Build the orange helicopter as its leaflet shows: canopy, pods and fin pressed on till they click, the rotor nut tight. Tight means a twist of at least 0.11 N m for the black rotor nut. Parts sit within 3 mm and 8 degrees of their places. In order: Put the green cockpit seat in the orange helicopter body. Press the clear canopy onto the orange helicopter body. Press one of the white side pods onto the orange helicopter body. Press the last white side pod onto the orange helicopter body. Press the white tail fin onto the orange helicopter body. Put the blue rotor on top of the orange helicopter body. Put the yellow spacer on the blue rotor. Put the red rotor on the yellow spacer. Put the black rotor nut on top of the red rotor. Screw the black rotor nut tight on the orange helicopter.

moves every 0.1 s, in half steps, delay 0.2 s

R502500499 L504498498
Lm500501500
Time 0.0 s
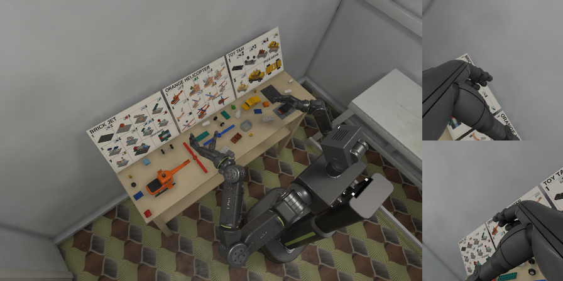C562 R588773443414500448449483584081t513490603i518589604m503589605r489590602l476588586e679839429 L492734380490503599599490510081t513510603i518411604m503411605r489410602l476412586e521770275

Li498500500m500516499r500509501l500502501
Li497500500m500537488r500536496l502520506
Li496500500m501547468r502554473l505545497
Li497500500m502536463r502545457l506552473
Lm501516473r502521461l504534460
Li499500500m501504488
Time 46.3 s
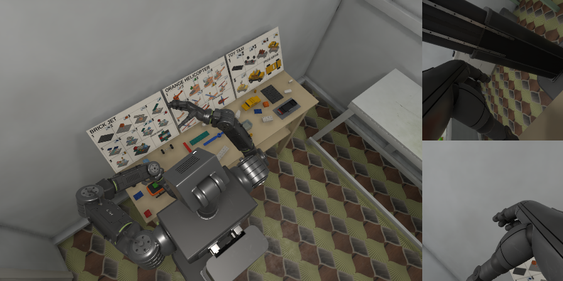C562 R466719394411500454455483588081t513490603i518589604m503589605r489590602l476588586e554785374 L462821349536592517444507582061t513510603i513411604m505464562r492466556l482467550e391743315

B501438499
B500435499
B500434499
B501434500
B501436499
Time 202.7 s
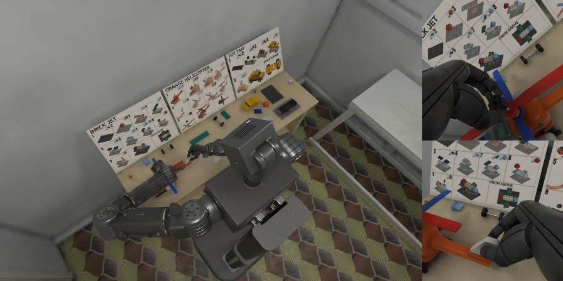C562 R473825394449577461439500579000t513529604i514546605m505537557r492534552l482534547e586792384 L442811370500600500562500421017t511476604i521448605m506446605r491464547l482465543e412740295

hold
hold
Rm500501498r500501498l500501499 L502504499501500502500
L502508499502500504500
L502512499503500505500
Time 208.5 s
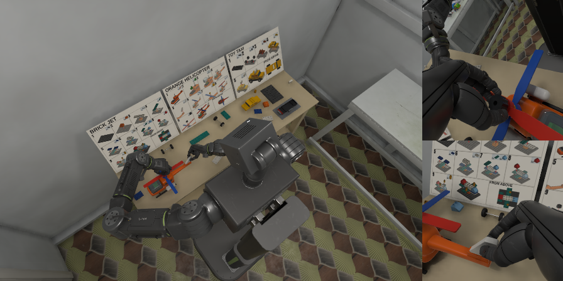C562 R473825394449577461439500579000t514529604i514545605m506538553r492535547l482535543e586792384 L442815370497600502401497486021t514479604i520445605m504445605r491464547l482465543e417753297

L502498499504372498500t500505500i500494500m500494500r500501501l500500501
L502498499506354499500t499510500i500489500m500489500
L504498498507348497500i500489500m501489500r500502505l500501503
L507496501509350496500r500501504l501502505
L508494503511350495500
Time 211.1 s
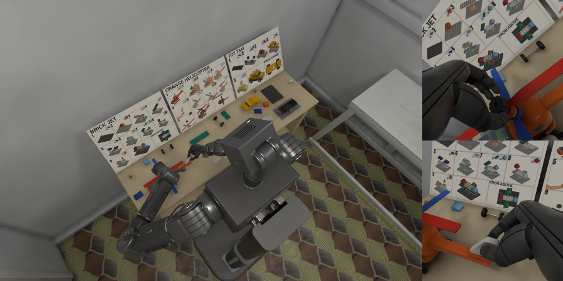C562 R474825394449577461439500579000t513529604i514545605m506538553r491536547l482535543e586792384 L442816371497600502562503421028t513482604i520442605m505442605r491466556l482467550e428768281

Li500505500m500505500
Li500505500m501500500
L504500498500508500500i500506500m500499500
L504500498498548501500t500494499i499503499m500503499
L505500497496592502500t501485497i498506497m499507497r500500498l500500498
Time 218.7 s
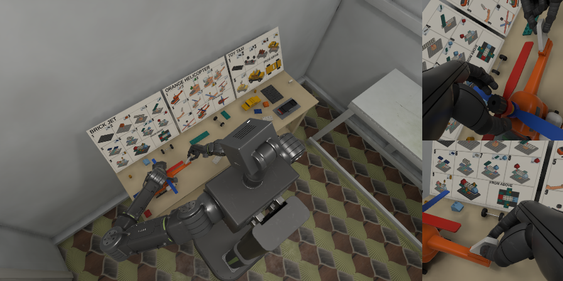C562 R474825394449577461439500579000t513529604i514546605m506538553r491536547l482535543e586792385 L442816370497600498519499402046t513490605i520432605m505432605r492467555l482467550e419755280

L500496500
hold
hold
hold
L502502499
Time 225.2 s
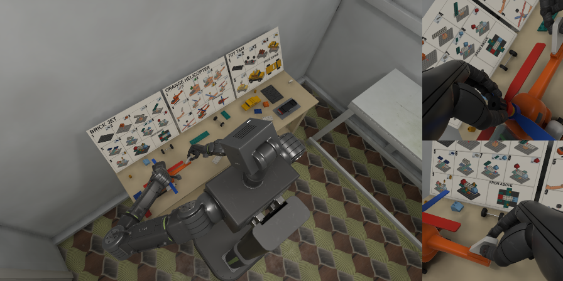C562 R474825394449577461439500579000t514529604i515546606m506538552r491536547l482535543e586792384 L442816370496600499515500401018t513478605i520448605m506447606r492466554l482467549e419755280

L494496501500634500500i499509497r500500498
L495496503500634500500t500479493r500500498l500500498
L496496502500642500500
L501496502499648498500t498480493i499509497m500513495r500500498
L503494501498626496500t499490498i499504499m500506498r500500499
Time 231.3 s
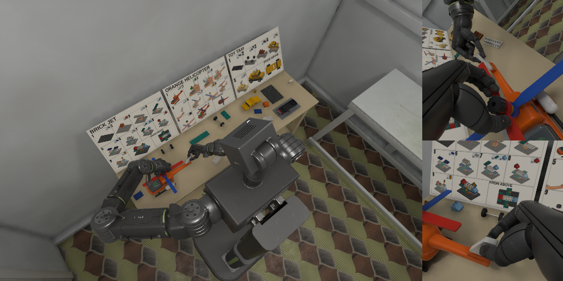C562 R474825394449577461439500579000t514529604i514545605m506538552r491536547l482535543e586792385 L441816370495600500423496436041t513488604i520435605m505434605r492467553l482467547e412739292

L508494503509368496500l500500501
L503494505510356498500r499500501l500500501
Rt501512496i501490496 L496492506513344498500
L494492507513350500500
L495496504512388501500
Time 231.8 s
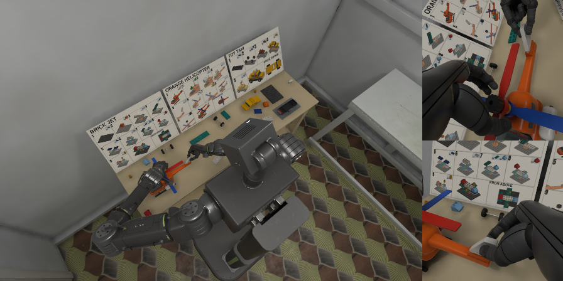C562 R474825394449577461439500579000t514529604i514545605m506538552r491536547l482535543e586792385 L442816369497600498497498400046t513490604i520432605m505431605r492467555l482467549e415745282

L498500501508434503500
hold
L502502499
hold
Lt500496500i500503500m500503500
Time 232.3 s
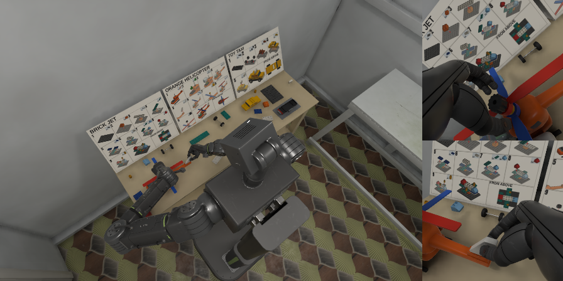C562 R474825394449577461439500579000t514529604i514546605m506538552r491536547l482535543e586792385 L442816370498600502560503420046t513490604i520432605m505431605r491467555l482467550e420757286

Lt500494500i500505500m500505500
hold
Lt500496500i500504500m500505500
Lt500497500i500504500m500504500
Lt500497500i500504500m500504500
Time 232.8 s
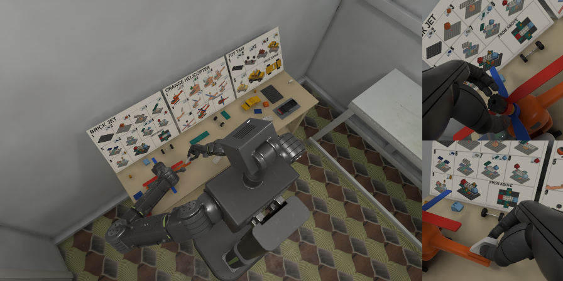C562 R474825394449577461439500579000t514529604i514546605m506538552r491536547l482535543e586792385 L442816370497600502561503421037t513485604i520436605m505436605r491467555l482467550e420758286

Lt500497500i500504500m500504500
Lt500497500i500504500m500504500
Lt500496500i500504500m500504500
Li500504500m500504500
Lt500496500i500504500m500499500
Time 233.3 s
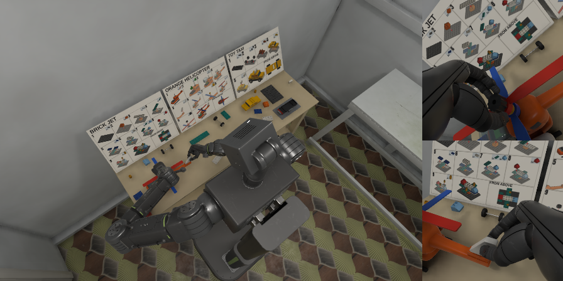C562 R474825394449577461439500579000t514529604i514546605m506538552r491536547l482535543e586792385 L442816370497600502561503421027t513481604i520442605m505442605r491467555l482467550e420758286

Lt500496500i500504500m500499500
Lt500501500i500499500m500501500
Lt500493498i499503499m500505499r500500499
Lt501486496i499507498m500508497r500500497l501500498
Lt501485496m500508497
L502498499500510500500
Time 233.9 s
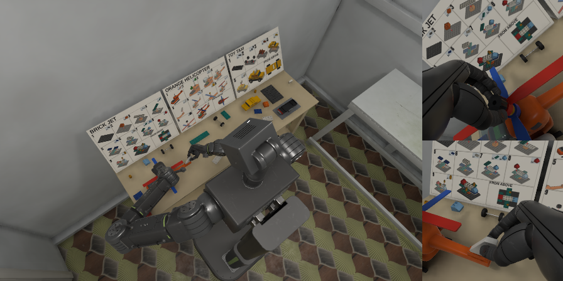C562 R474825394449577461439500579000t514529604i514546605m506538552r491536547l482535543e586792385 L442816370497600502561504421021t513477604i520445605m505444605r491467555l482467550e420758286

L502498499498552501500i499507498m499508498r500500498l501500498
L504500498496596502500r500500498
L505500497495632503500t501486496r500500498l500500498e469420468
L505500496495646503500t501484495i499508498m500508497r500500498l500500498
L503498496498642501500t501482494m501509496r500500498e467410518
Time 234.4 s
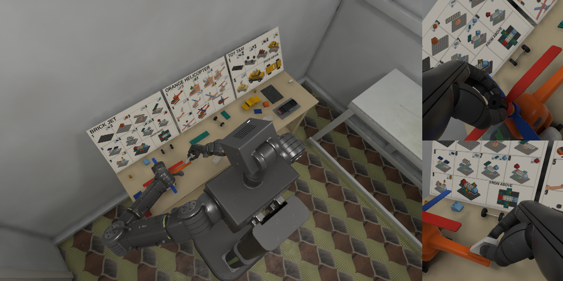C562 R474825394449577461439500579000t513529604i514546605m506538552r491536547l482535543e586792385 L442816370497600501536502407018t513476604i520446605m504445605r492467551l483467546e418754284

L499498498500630500500t501480493i499509497m501510496r500499498l500499498
L496496502500620500500r500499498
L495498503500616500500
L497496504500618500500r500499499l500499499
Rt500512496i502489496 L501496502499630498500e499508573
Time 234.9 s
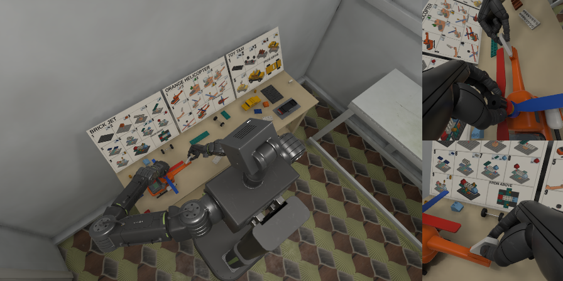C562 R474825394449577461439500579000t513529604i514546605m506538552r491536547l482535543e586792385 L442816369496600500449498414018t513476604i520447605m506445605r492466548l482466544e413739286

L503496501497638499500t501483494i498508498m499509497
L504496500498614496500t500493498i499503499m500504499
L505494502499574498500t500501500i500499500m501500500r500501500l500501501
L504492500499536498500m501499500
L504492500500512500500t499501500i500498500m500498500
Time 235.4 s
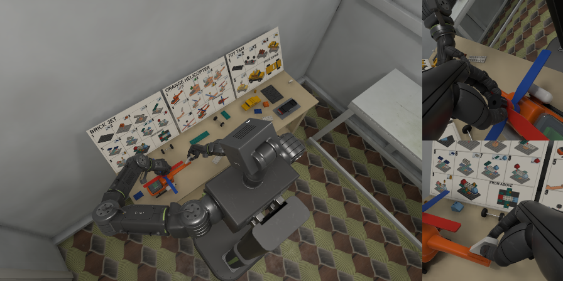C562 R473825394449577461439500579000t513529604i514546606m506538552r491536547l482535543e586792384 L442816370496600502403497476019t514477604i520446605m505445605r492465548l482465543e412739299

L504494498500466500500t499501500i500498500m500497500e496488482
L504496500502418499500t499504500i500496500m500495500r500500501
L502498499504386498500t499510500i500490500m500490500r500500503l500500502
L502498499505376497500t499511500i500489500m500490500r500501503l500500503
L504496498505376497500t500508500r500499504
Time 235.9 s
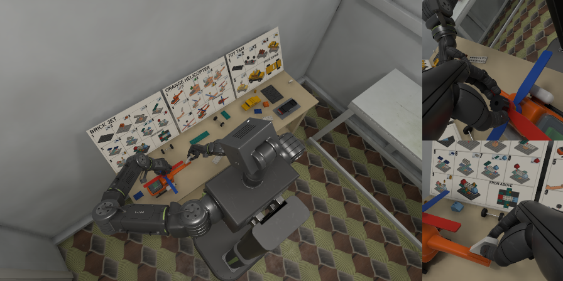C562 R474825394449577461439500579000t513529604i514546606m506538552r491536547l482535543e586792384 L442815370496600501407496464027t513481604i521442605m506440605r492466548l481466544e412738299

L505496502506380495500r500499503
L508494503508386494500t500501500r500500503l501501503
L508496503509382496500i499499500m499500500r500500502l500500501
L506496504510370498500r500500502l500500501
L500494504511354499500l500500501
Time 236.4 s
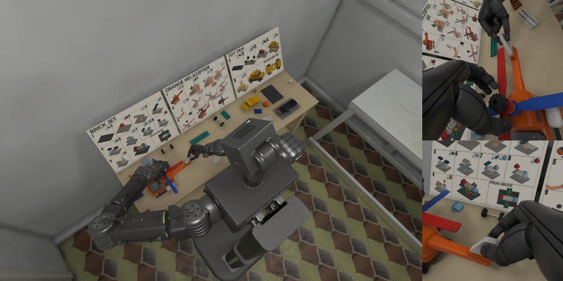C562 R474825394449577461439500579000t513530604i514546606m506538552r491536547l482535543e586792385 L442816370496600499461498408046t513490604i520432605m506431605r492466554l482467548e412737288

L496492506512344501500l501501502
L494490505512360501500
L497492504510402502500
Le511530523
hold
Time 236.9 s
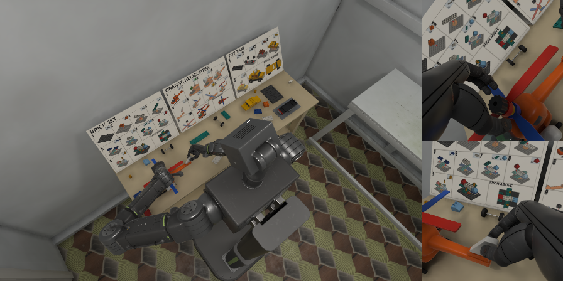C562 R474825394449577461439500579000t513530604i514546606m506538552r491536547l482535543e586792385 L442815370498600500549501413047t513490604i520431605m505431605r492466555l482467550e417751285

hold
hold
hold
hold
L502502499
L502504499t500497500i500503500m500503500
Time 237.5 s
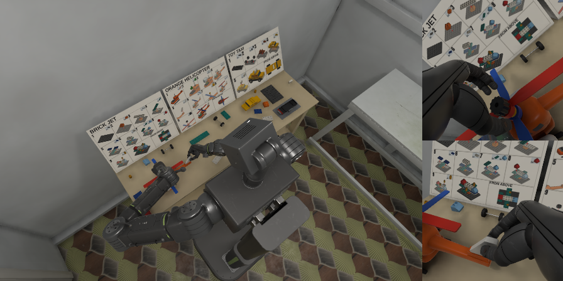C562 R474825394449577461439500579000t513530604i514546606m506538552r491536547l482535543e586792385 L442815370497600502562503421047t513490604i520431605m505431605r492466555l482467550e418755288

Lt500495500i500505500m500505500
L502504499t500495500
Lt500495500i500504500m500505500
L502500499t500496500i500504500m500505500
Lt500496500i500504500m500505500
Lt500496500i500504500m500505500
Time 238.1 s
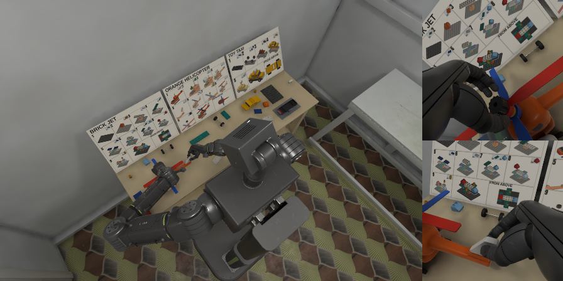C562 R474825394449577461439500579000t513530604i514546606m506538552r491536547l482535543e586792385 L442816370497600502561503421037t513485604i520436605m505437605r492466555l482467550e418755288

Lt500496500i500504500m500505500
Lt500496500i500504500m500505500
Lt500498500i500504500m500505500
Lt500501500i500504500m500505500
Lm501500500
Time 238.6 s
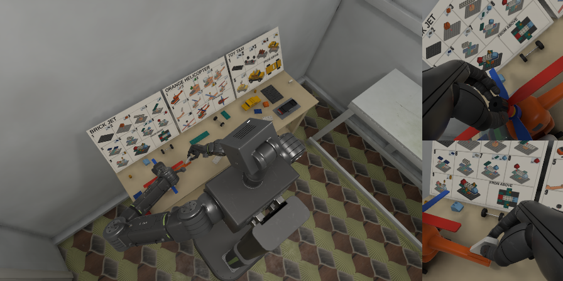C562 R474825394449577461439500579000t513530604i514546606m506538552r491536547l482535543e586792385 L442816370497600502561503421025t513481605i519443605m505445605r492466555l482467550e418755288

L502500499500508500500i500504501
L504500498498546501500
L504500498496592502500i500505500
L505500497495630503500t500494499i500503499m499503499
L505498496496646502500t501486497i499507498m499507498r500500498l500500499e471414485
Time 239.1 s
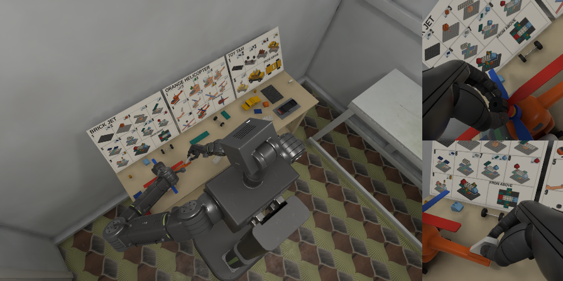C562 R474825394449577461439500579000t513530604i514546606m506538552r491536547l482535543e586792385 L442816370497600501557503418023t513482605i520447606m506446605r492466555l482467550e418755287

L503494496500638500500t501478494i498510496m499510496l500500498
L500492500502624499500t501478493i498512495m500511495r500500497l501500498e471410541
L496492502502612499500t501477493i498513495m500511495l501500498e475418560
L493492503501606502500r500500498l501500498e483444563
L493492503501604502500i498512496r500500498l500500498e493478554
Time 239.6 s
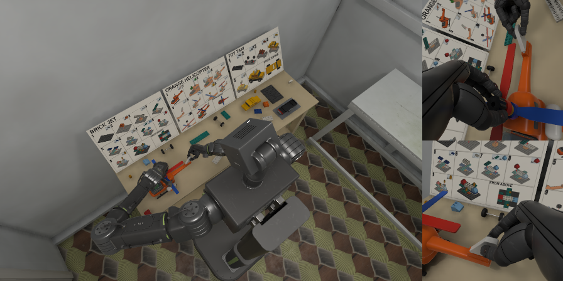C562 R473825394449577461439500579000t513530604i514546606m506538552r491536547l482535543e586792385 L443817369497600499474498404018t513479604i519449605m505447605r492466553l482467548e413740285

L497492504500610500500r500500498l500500498
L501494502497624499500
L504492500497630499500t500485496i499510497m500508497r500500499
L504492500499600498500t500496499i500503499m500503499r500500501
L505490502t500501500i500499500m500499500l500500501
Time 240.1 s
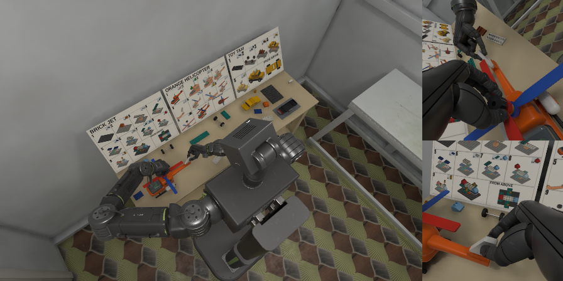C562 R473825394449577461439500579000t513530604i514546606m506538552r491536547l482535543e586792384 L442817369495600501417496445018t514478605i520448606m505447605r492466550l483467546e411735296

L504490500499526498500t500501500i499498500
L504490498500500500500t500501500i499498500m500498500
L504494498502454499500t500502500i499498500m500498500e495488471
L503496501502408499500t500505499i500493499m500494499r500500501l500500501
L500498500504384498500t499511499i500487499m500489499r500500502
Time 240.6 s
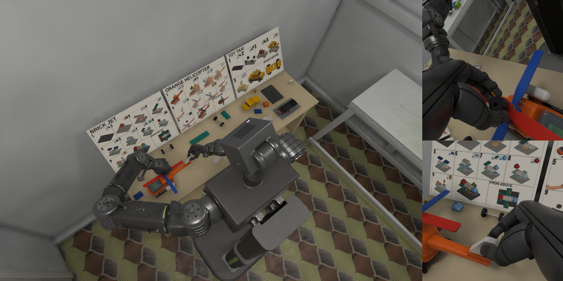C562 R474825394449577461439500579000t513530604i514546606m506538552r491536547l482535543e586792384 L442816370497600502401497485023t514480605i520446606m505445605r492466551l482467546e412737303

L500498500505378497500i500487500m500489500l500500502
L504498500507384497500t499505500i500491500r500500502l500500502e499486447
L507496501506388495500l500500502e507516439
L510494502508392494500r500500502e518552434
L507494501507384497500m500499500l500500501e525576437
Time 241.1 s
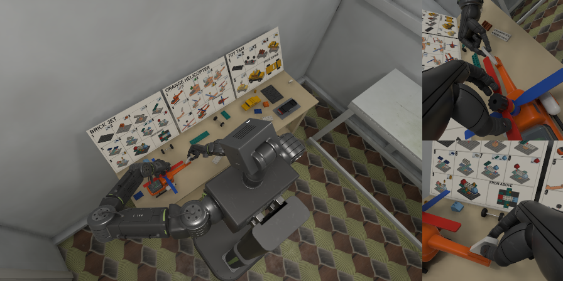C562 R474825394449577461439500579000t513530604i514546606m506538552r491536547l482535543e586792385 L441816370495600500432496427046t513490604i520432606m505433605r492466553l482467548e411734292

L501496502508370498500
L495494504509354500500
L494492507512344501500e532588516
L494492507512360503500e526576536
Rt502511496 L497496504512402503500
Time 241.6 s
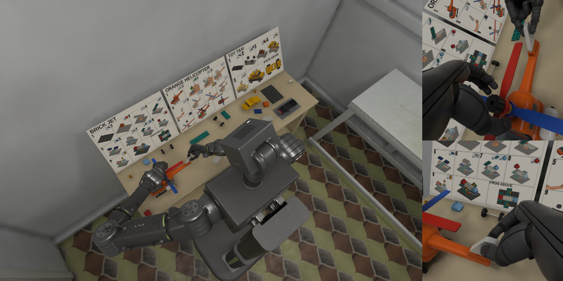C562 R474825394449577461439500579000t513530604i514546606m506538552r491536547l482535543e586792385 L443816369498600498503498400046t512490604i520431605m505431605r492466555l482467550e415746283

L499500503
hold
L502502499501492502500
L502500499
Lt500495500i500505500m500505500
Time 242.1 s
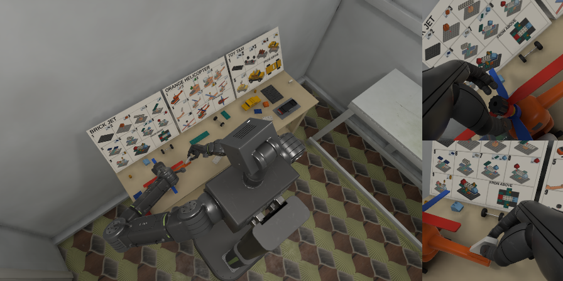C562 R474825394449577461439500579000t513530604i514546606m506538552r491536547l482535543e586792385 L442816370497600502561503421047t512490604i520431605m505431605r492466555l482467550e419756287

hold
Lt500495500i500505500m500505500
Lt500496500i500505500m500505500
Lt500496500i500505500m500505500
Lt500496500i500505500m500505500
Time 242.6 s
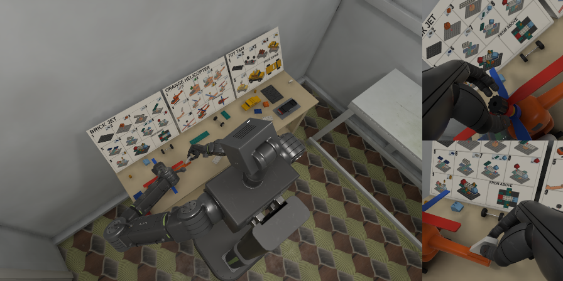C562 R474825394449577461439500579000t513530604i514546606m506538552r491536547l482535543e586792385 L442816370497600502562503421038t513486604i520436605m505436605r492466555l482467550e419756288

Lt500496500i500505500m500505500
Lt500496500i500505500m500505500
Lt500496500i500505500m500505500
Lt500496500i500505500m500505500
Lt500501500i500505500m500501500
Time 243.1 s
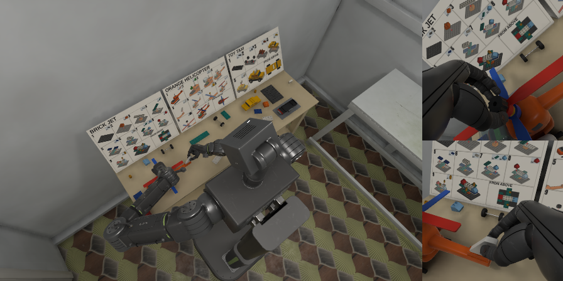C562 R474825394449577461439500579000t513530604i514546606m506538552r491536547l482535543e586792385 L442816370497600502562504421025t513480604i520443605m505444605r492466555l482467550e419756288

Lt500501500i500506500
L502500499500522500500t500491498i500503499m500505498
L504500498498566501500t501482495i499506497m500508496r499500498l501499498
L505500497496608502500t501484496i499504498m500507498
L505500496495638503500t501484496i499506498m499507498r500500497e470416474
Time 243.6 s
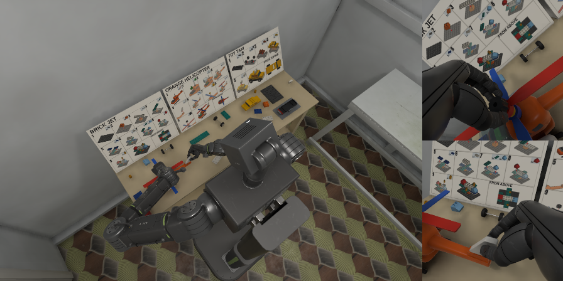C562 R474825394449577461439500579000t513530604i514546606m506538552r491536547l482535543e586792385 L442816371497600502560503420021t513480605i520448606m505446605r492466555l482467550e419756287

L505498496496644502500t501483495i499507498m499508497l500500498
L503498496497636499500t501481494i498509497m499510496r500500498
L499496498499622498500t501480493i498510496m500511495r500500498l500500498e472412549
L495496503500612500500t501479493r500500498l500500498
L493496503501608502500i499509497r500500498
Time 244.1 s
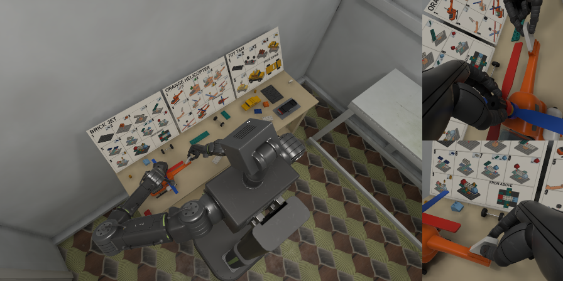C562 R474825394449577461439500579000t513530604i514546606m506538552r491536547l482535543e586792385 L443817370496600499483499401017t513477604i520448605m504446605r492466552l482467547e414742284

L495496504501610502500m500511496r500500498l500499498
Rt500511496i502488495 L499496503500620500500
L503496501497634499500t499481494i498509497m500510496r500500499e506520583
L504494500496616497500t499492498i499504499m500505498
L504492500498578496500t500501500i500499500m500500499r500500501l500501501
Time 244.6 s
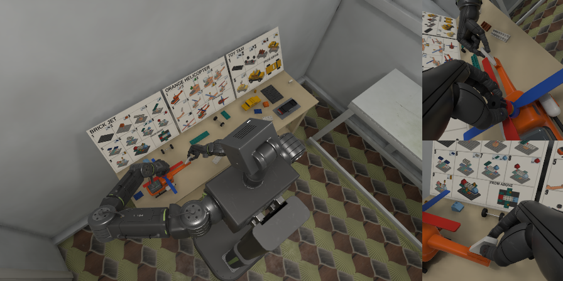C562 R473825394449577461439500579000t514530604i514546606m506538552r491536547l482535543e586792384 L442816370495600501421496439017t515476604i520448605m505446605r492467549l482466544e411735294

Lt500501500m500499500
L504492500499514498500t500501500i500498500m500498500
L505494497500472500500t499501500i500498500m500498500
L504496500502422499500t500503500i500496500m500496500
L502498499504390498500t499509499i500489500m500491500r500500502l500500501e492478433
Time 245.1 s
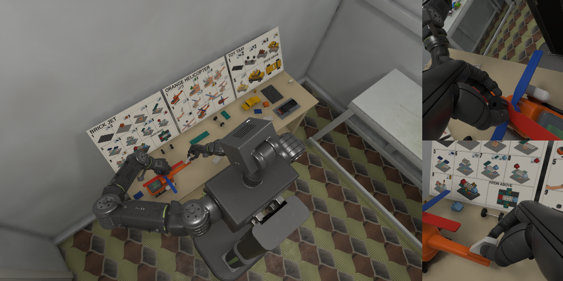C562 R474825394449577461439500579000t513529604i514546605m506538552r491536547l482535543e586792384 L442816370497600502401497486021t515479605i520447605m505445605r492467550l482467545e412737304

L502498499504378498500t498512499i500487500m500489500l500500503
L502496499505382497500t498508500r500499504e496474444
L507496501507386497500l501501503e503504441
L510494502508392494500m501498500r500499503l501501502e514544431
L508494503509390496500r500500502l501500502e523572432
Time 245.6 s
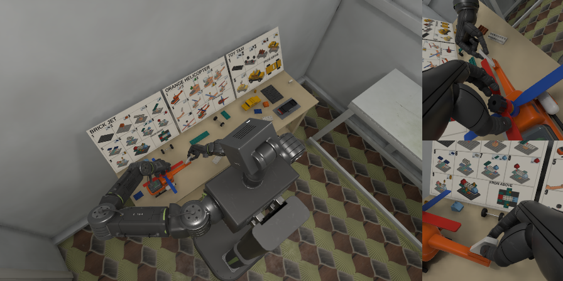C562 R474825394449577461439500579000t513529604i514546605m506538552r491536547l482535543e586792385 L441816370495600500428496431044t513490604i520434605m505433605r492466552l482467547e411733294

L501496502508376498500l500500501
L496496502509360500500l500500501
L494494505510348502500
L494492507512348501500e529582533
L495492504512384501500
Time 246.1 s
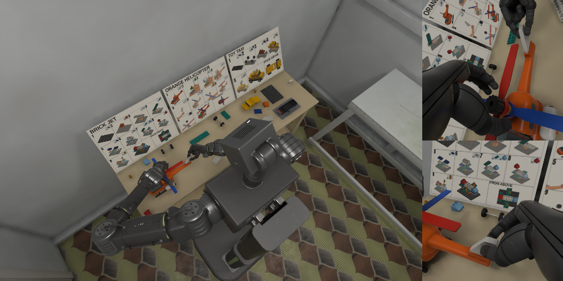C562 R474825394449577461439500579000t513529604i514546605m506538552r491536547l482535543e586792385 L443816369498600498495498400046t512491604i520432605m506432605r492466555l482467550e414744283

hold
hold
L501498497
hold
hold
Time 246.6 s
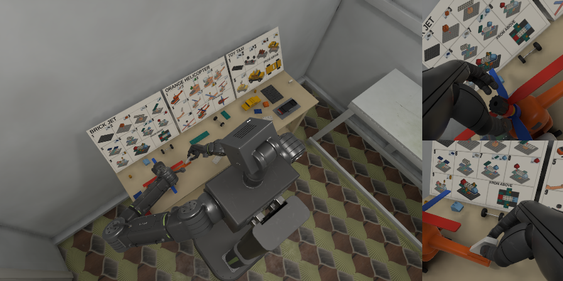C562 R474825394449577461439500579000t513529604i514546605m506538552r491536547l482535543e586792384 L442815370498600502560503420046t512491604i520432605m506432605r492466555l482467550e418755287

L502502499
L502504499t500497500i499503500m500503500
L502506499t500495500i499505500m500505500
Lt500495500
Lt500495500i500505500m500505500
